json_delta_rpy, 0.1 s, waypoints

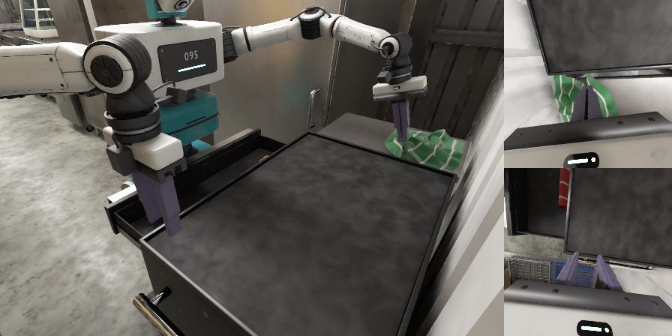R 439 -348 1052, 1 4 -100, 100 -1 1, 44. L 672 340 1021, 33 0 -94, -94 0 -33, 3. Base. Camera 780 -538 1382, -52 67 -53, 79 61 0

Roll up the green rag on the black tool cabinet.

{"right": {"position": {"x": 0.2, "y": -0.2, "z": 0.1}, "rotation": {"roll": 0.5, "pitch": -0.3, "yaw": 0.0}}, "left": {"position": {"x": -21.7, "y": -46.9, "z": -1.2}, "rotation": {"roll": 0.1, "pitch": 2.5, "yaw": 0.0}}, "base": {"forward": 0.4, "left": 0.0, "turn_left": 0.0}}
